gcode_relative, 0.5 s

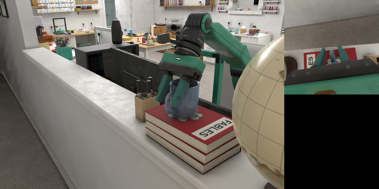R 579 73 146, 56 7 -82, 12 -99 0, 40. Camera 950 501 389, -53 -77 -37, -82 58 -4

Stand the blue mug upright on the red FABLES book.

G91 G1 X-20.8 Y-2.1 Z31.6 A-0.1 B-0.4 C0.0 S39.8
